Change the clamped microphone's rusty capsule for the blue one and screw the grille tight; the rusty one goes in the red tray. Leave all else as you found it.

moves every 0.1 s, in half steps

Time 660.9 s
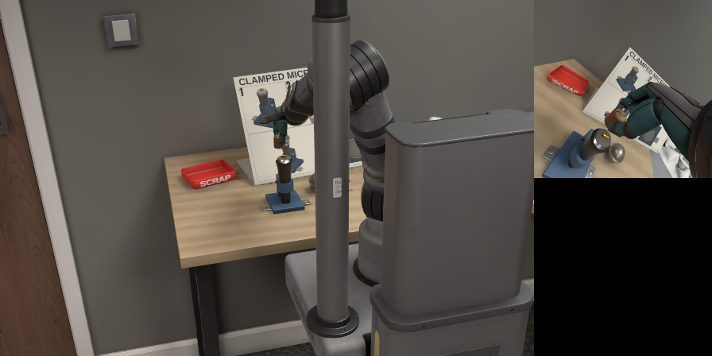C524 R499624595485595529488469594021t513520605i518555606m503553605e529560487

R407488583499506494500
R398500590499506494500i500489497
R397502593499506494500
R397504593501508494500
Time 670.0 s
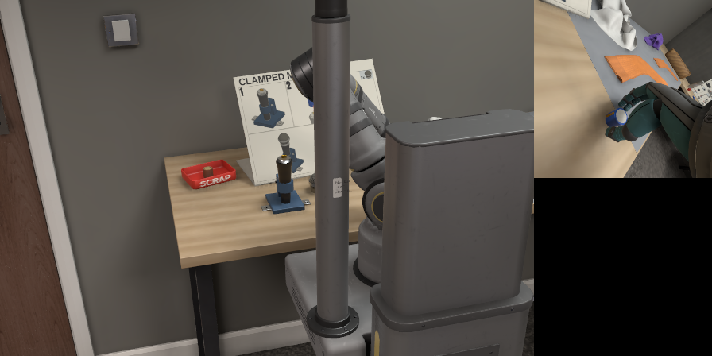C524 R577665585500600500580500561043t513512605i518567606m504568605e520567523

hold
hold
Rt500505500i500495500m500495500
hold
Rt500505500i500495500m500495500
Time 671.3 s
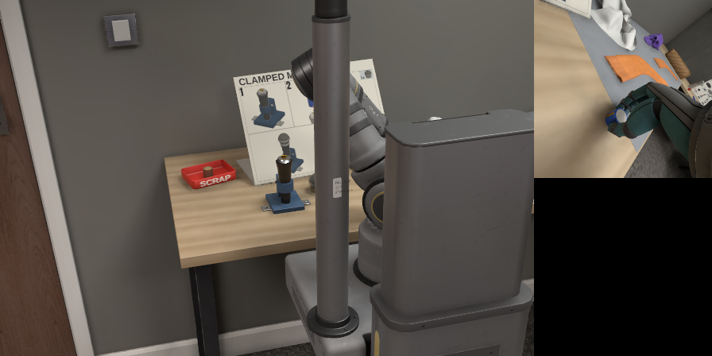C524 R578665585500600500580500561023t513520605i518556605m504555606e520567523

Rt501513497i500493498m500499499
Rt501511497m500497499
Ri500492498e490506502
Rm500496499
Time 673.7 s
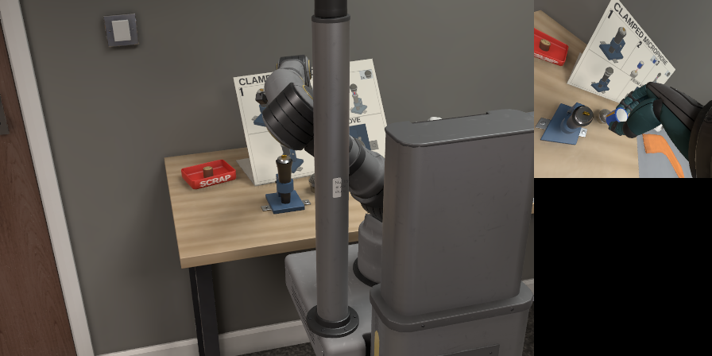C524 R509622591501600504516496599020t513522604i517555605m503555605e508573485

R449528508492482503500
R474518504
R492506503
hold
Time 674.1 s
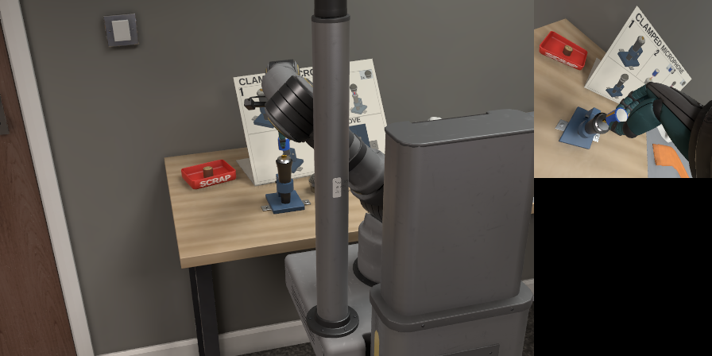C524 R502626592500600500508500600020t513522604i517555605m503555605e508572488

hold
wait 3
R502504502500496502500
R502510502
R502514502501494504500
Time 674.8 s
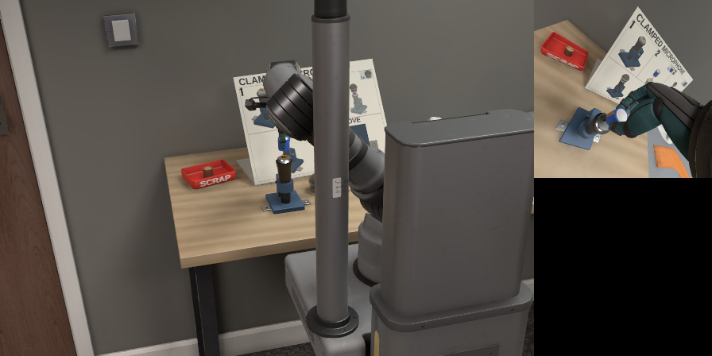C524 R502627592499600501507500600020t513522604i517555605m503555605e509571488

R500512502501494504500t500514496
R500510502501494504500
R500510502501496504500
R502510500
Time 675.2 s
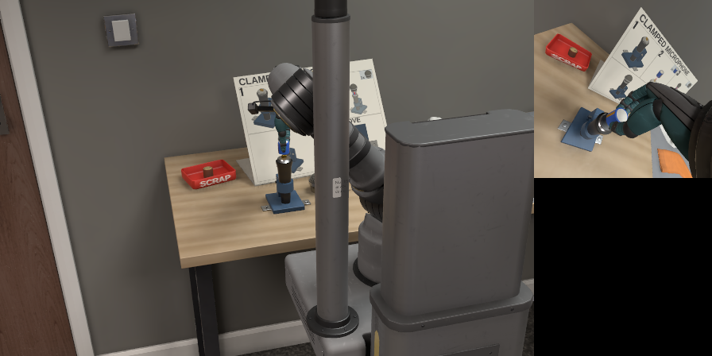C524 R502629592497600501503499600020t512522604i517555605m503555605e511569489

R502510502
R502508502500498500500
R502508502
R502508502
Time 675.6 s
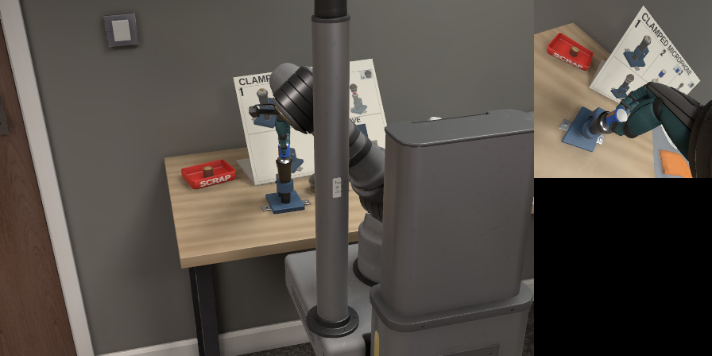C524 R502631592497600501502499600020t512522604i517555605m503555605e512569489

R500508500
R500510502
R502510502
hold
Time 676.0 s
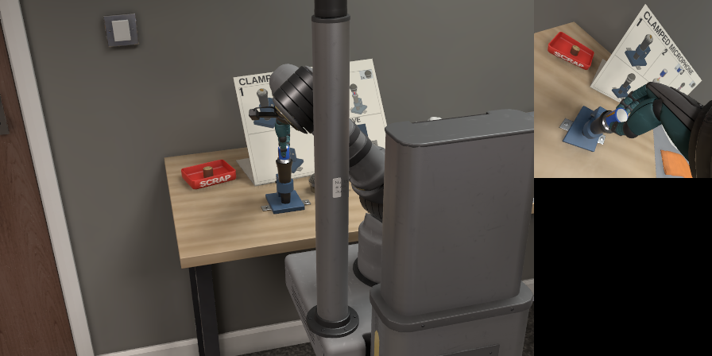C524 R502632592497600501502499600021t512522604i517555605m503555605e512569489

hold
Rm501497499
R502502502t500506499i500496499m500498500
R502500502t500499500i500501500m499500500
Rm500501500
R502496502t500499500i500501500m500502500
R502472502t500498500i500502500m500503500
R505448503502494500500t500497500i500503500m500504500
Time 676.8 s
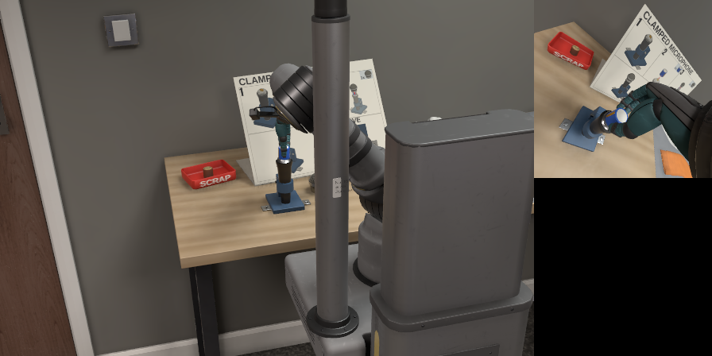C524 R502631592497600501502499600025t512520605i517558605m503557605e512569489

R516440514506472499500t500492500i500509500m500509500e543468506
R530450526510448498500t501488500i500513500m500513500
R542470536512432498500t501484500i500516500m500517500
R546488539514426498500t500485500i500515500m500515500
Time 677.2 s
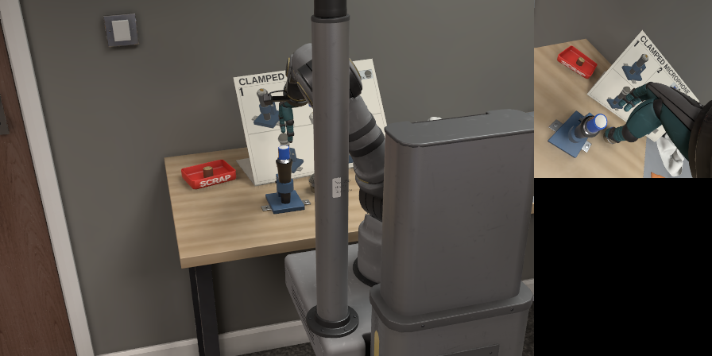C524 R506622596497600505477494597051t513508605i518571606m503571605e524560492

R546500539514424496500t500490500
R544506538513422494500
R545514540511422492500
R545522540511422492500
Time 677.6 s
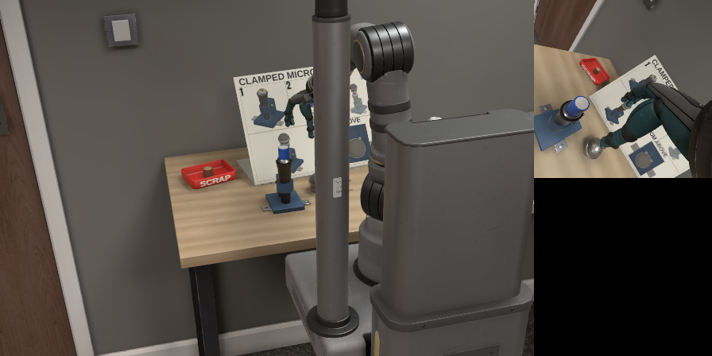C524 R514622602496599511436489576070t512498605i518581606m503580605e547554506

R545540540507422491500
R545558540500424490500
R540584538492430489500
R533602533486440490500
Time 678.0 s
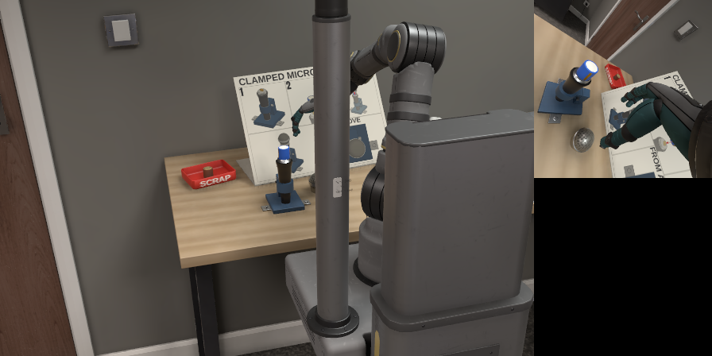C524 R521631609497599511408493539070t513498605i518581606m503580605e565560525

R524602525482456491500
R517586516483472493500
R509554509489486496500
hold
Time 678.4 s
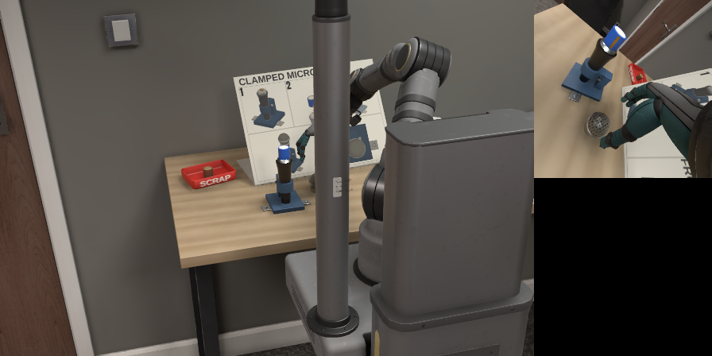C524 R525647612500600500402500519070t513498605i518581606m503580605e570571541

hold
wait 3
R500498500
hold
hold
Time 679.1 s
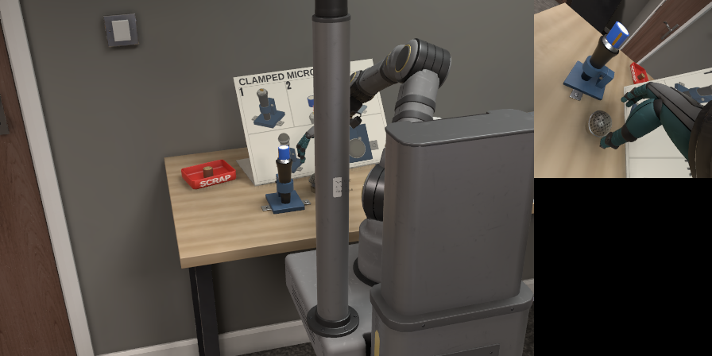C524 R525648613500600500402500518070t513498605i518581606m503580605e570571541

R498522498
R498546498
R500560498
R500558500
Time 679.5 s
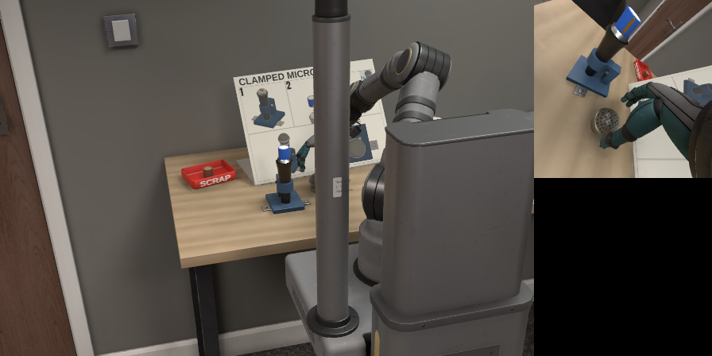C524 R525655612500600500402500518070t513498605i518581606m503580605e571573543

R500550500
R500540500
R500524500
hold
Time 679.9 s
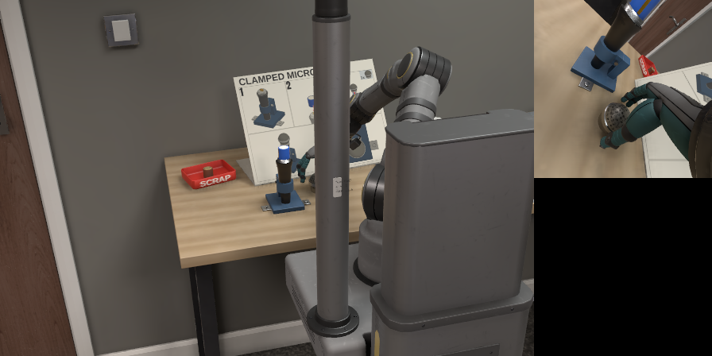C524 R525662612500600500402500518070t513498605i518581606m503580605e572576546

hold
hold
Rt500501500i500499500m500497501
Rt500507500i500493500m500491500
Rt500511500i500490500m500488500
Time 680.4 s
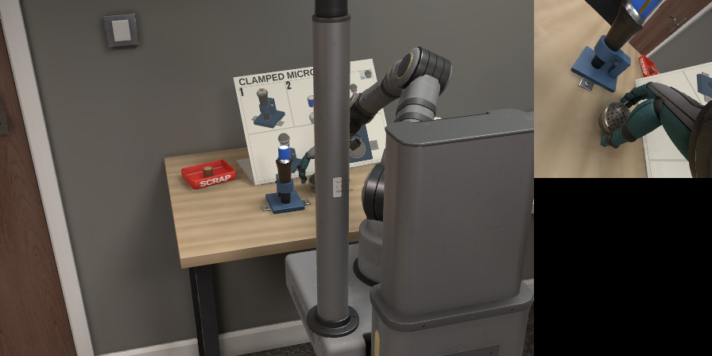C524 R525662612500600500402500518061t513502605i517576606m503574605e572576546

Rt500510500i500490500m500488500
Rt500510500i500490500m500495500
Rt500507500i500496500
Rt500499500i500501500
Rt501511499i500493499m501494499
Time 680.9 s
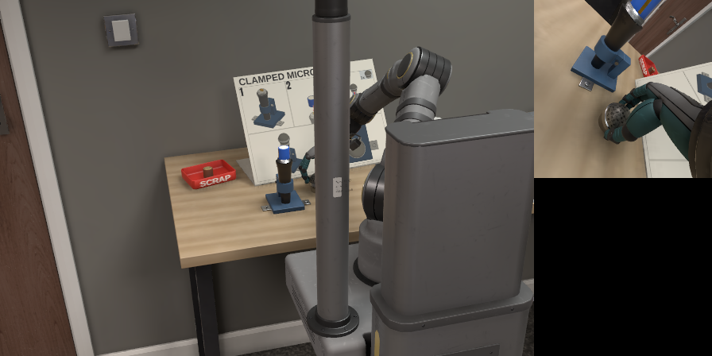C524 R525662612500600500402500518048t513508605i518569606m503568606e572576546

Rt502524495i500484497m501489497
Rt502533491i499479495m501487496
R500496500t502532492m500488497
R500476500t502534491i499478495m500485497
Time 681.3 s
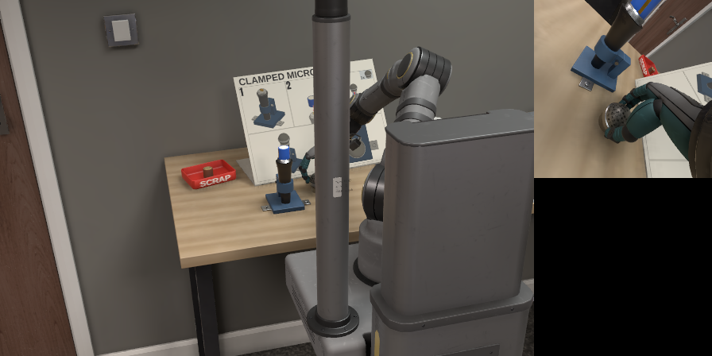C524 R525662612500600500402500518044t513510605i518567605m503567605e572576546

R500450500500496500500t502532492i500479496
R497418496500490500500t502529493i500481496m501487497
R493394493500482500500t501525495i499485498m501489498
R488380490500476500500t501521496i499487498m501490498
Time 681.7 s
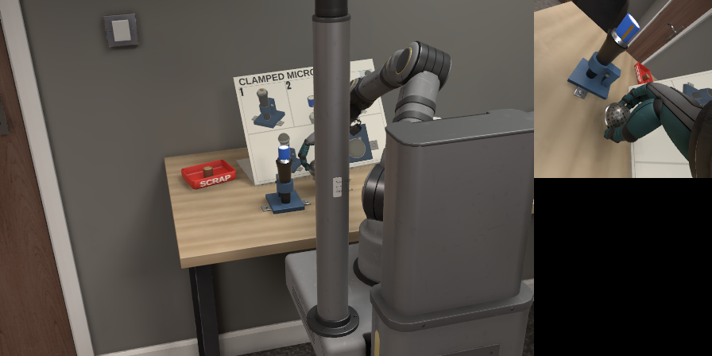C524 R524650612500600501401500513044t513509605i518566605m503566606e571572542

R486376488498470500500t501519497i499489498m500491498
R481378485498464500500t500517498i499490499m500492498e489490492
R474384478498456500500t500516498
R465402467500444500500t501519497
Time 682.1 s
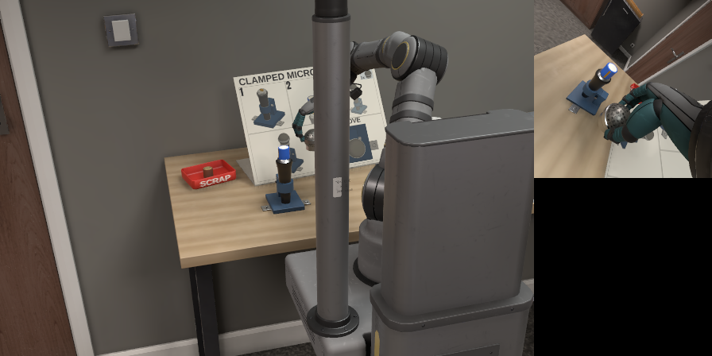C524 R521628609500600500400500493045t513509605i518566606m503566606e568569540

R455426458500432500500t501522496i500488498m501491498
R448454451498426500500t501525495i500486497m501490497
R444476450498424500500t501526495i499485497m501489497
R444492450498426500500i499485497
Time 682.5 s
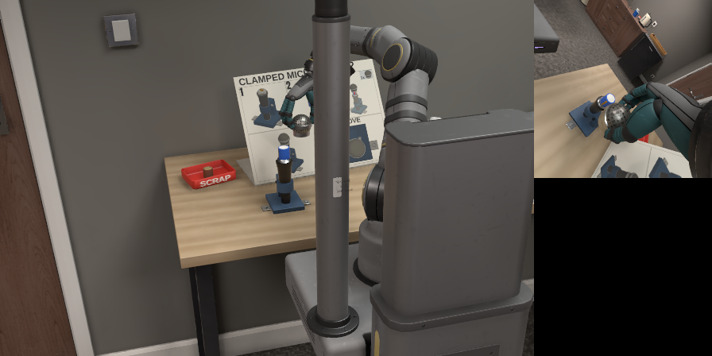C524 R512618601500600500412500452044t513509604i518566605m503566605e564571544

R444502452498430500500t501525495
R453506459498440500500
R465508467500454500500
R481504481500472500500t501524496i499487498m500490498
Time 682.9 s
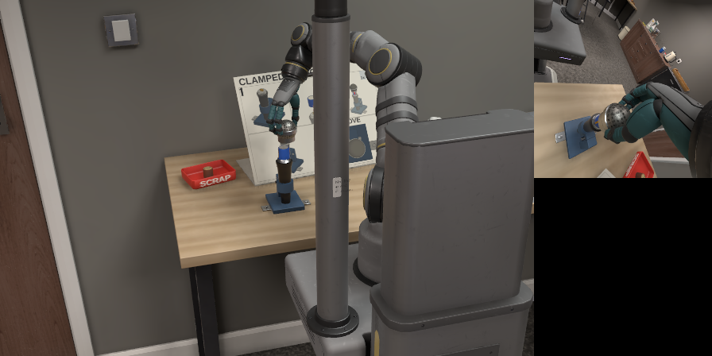C524 R504619593500600500436500423044t513509604i518566605m503566605e558575548

hold
R498500498t501523496
Rt501522497i500488498
Rt501521497m501491498
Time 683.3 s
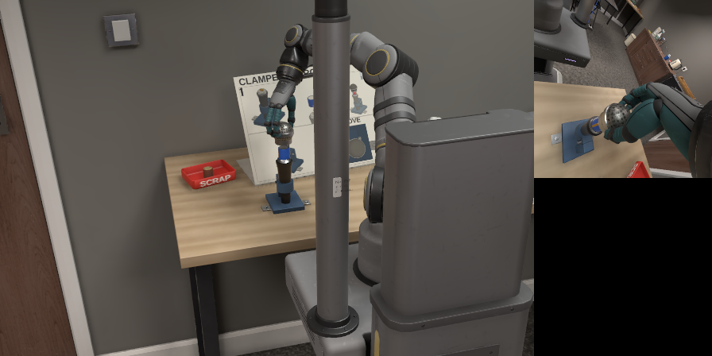C524 R502619592500600500441500419045t513509605i518566605m503566606e557575549

R502500500500498500500
R502504500500478502500
R502510498500458502500
R502522498501442504500t501523496
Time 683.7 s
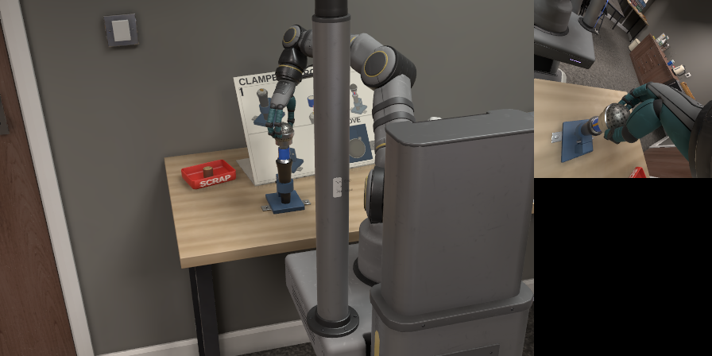C524 R503620592499600500450500413045t513509605i518566605m503566606e555577551

R502532498501440504500
R502538498500450502500
R502538500500468502500
R502530500500484500500t501524496i499487498m500490498
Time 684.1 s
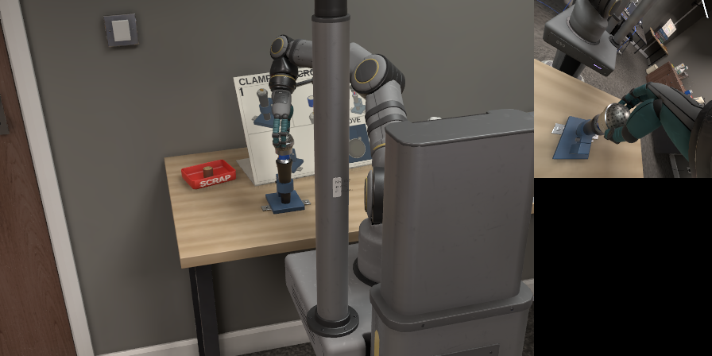C524 R503626592498600500478499402045t513509604i518566605m503566606e551582554

R502522500
R500514500
R500512500
R502508500500508500500
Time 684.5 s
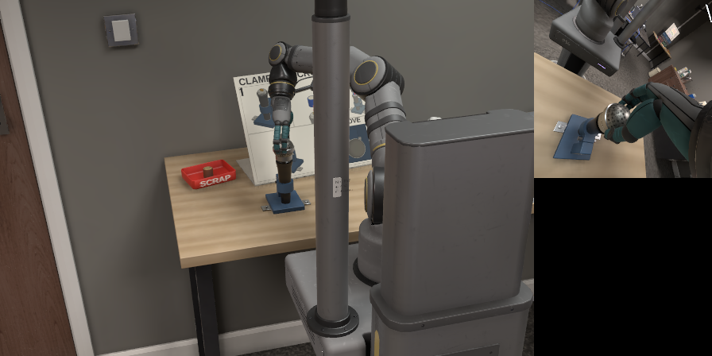C524 R503629592498600500481499402045t513509605i518566605m503566606e551582555

R502504502500520498500t501523496
R500500502500540498500
R500500502500560498500
R500498502500586498500
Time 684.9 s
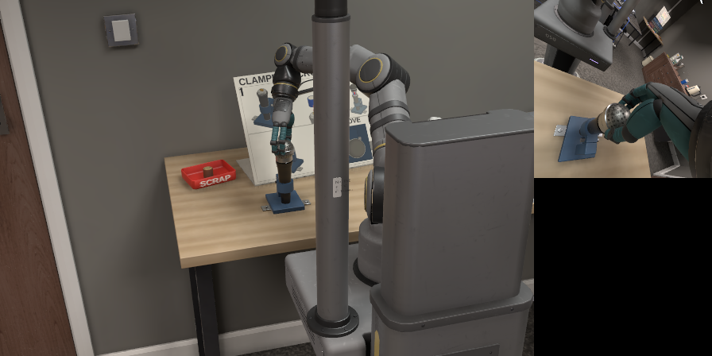C524 R503630592499600500462499408045t513509604i518566605m503566606e555580553

R500498502500608498500
R501498504500622498500
R501498504500626500500
R501498504500628500500
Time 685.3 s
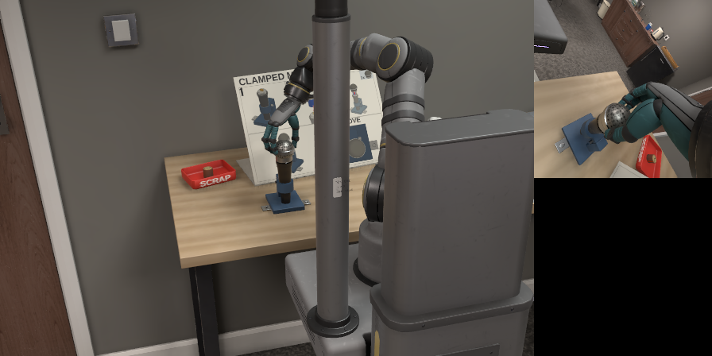C524 R502630592500600500412500452045t513509604i518566605m503566606e563569541

R501498504500628500500
R502500502500628500500t501522497i499487498
R502500502500628500500
R504500501500628500500
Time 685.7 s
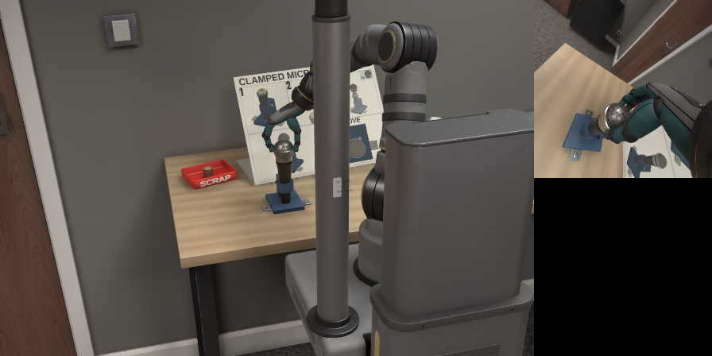C524 R502630592500600500404500527045t513509605i518566605m503566606e557557520

R504500501500628500500
R504500501500626500500
R504496499502622500500e410506415
R502496500502622500500
